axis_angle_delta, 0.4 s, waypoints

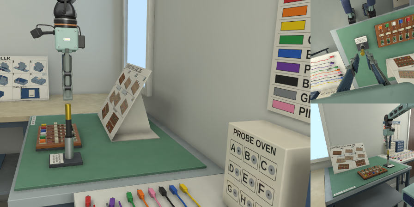R 440 -70 225, 0 0 -100, 0 100 0, 26. Base. Camera 396 -974 374, 33 92 -20, 94 -33 3

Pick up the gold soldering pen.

position: 0.0 0.1 -3.1; rotation: 0.00 0.00 1.00 0.5; gripper: 3.0
